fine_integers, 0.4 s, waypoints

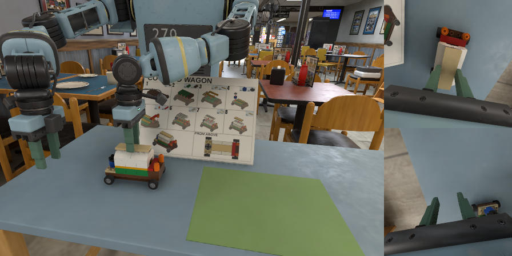R 585 -250 115, 1 -1 -100, -100 5 -1, 40. L 478 -74 112, 0 0 -100, 100 -5 0, 31. Base. Camera 1044 137 401, -92 -7 -37, -9 100 2
58461,-24988,11463,21688,-22709,161,3972,47772,-7380,11242,22708,21708,4,3070,0,0,0

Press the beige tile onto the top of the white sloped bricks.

58494,-24964,11451,21690,-22709,158,3972,47784,-7310,9140,22707,21664,-38,1983,-3,-6,0
